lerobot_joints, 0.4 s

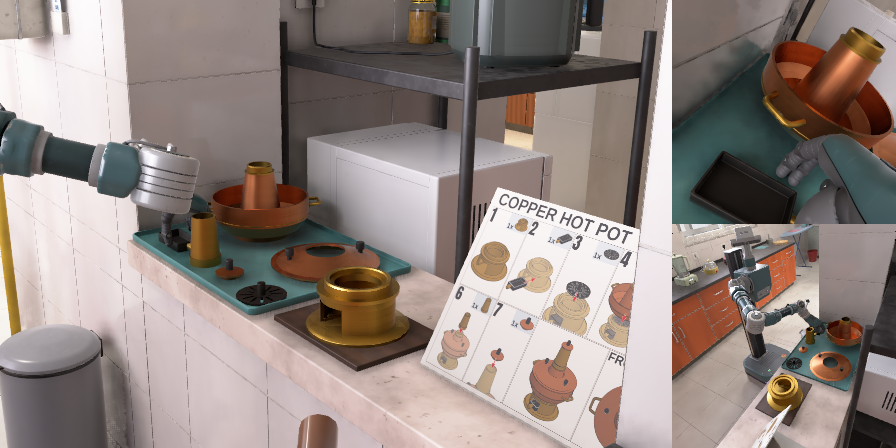R joints 75 30 -95 111 36 -68 89, 519 50 32, -1 17 -98, 99 10 1, 59, tips 15 10 125, 24 84 126, 6 84 125, -10 40 66, -22 40 59. Torso joints 528. Base. Camera -86 -1619 629, 48 82 -31, 86 -50 0
{"j1.pos": 74.7, "j2.pos": 30.1, "j3.pos": -95.0, "j4.pos": 110.5, "j5.pos": 35.9, "j6.pos": -68.3, "j7.pos": 89.1, "grip.pos": 62, "thumb_x.pos": 15.1, "thumb_y.pos": 9.7, "thumb_z.pos": 124.5, "index_x.pos": 23.8, "index_y.pos": 84.0, "index_z.pos": 125.6, "middle_x.pos": 6.0, "middle_y.pos": 84.1, "middle_z.pos": 125.4, "ring_x.pos": -9.8, "ring_y.pos": 40.4, "ring_z.pos": 66.2, "little_x.pos": -21.6, "little_y.pos": 39.6, "little_z.pos": 59.2, "t1.pos": 528.4, "forward.pos": 0.0, "left.pos": 0.0, "turn_left.pos": 0.0}

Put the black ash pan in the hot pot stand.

{"j1.pos": 74.0, "j2.pos": 30.0, "j3.pos": -95.1, "j4.pos": 110.2, "j5.pos": 35.1, "j6.pos": -67.9, "j7.pos": 89.3, "grip.pos": 59, "thumb_x.pos": 15.1, "thumb_y.pos": 12.6, "thumb_z.pos": 124.5, "index_x.pos": 23.8, "index_y.pos": 82.3, "index_z.pos": 125.6, "middle_x.pos": 6.0, "middle_y.pos": 81.3, "middle_z.pos": 125.3, "ring_x.pos": -9.8, "ring_y.pos": 40.5, "ring_z.pos": 66.4, "little_x.pos": -21.4, "little_y.pos": 39.6, "little_z.pos": 59.1, "t1.pos": 528.5, "forward.pos": 0.0, "left.pos": 0.0, "turn_left.pos": 0.0}
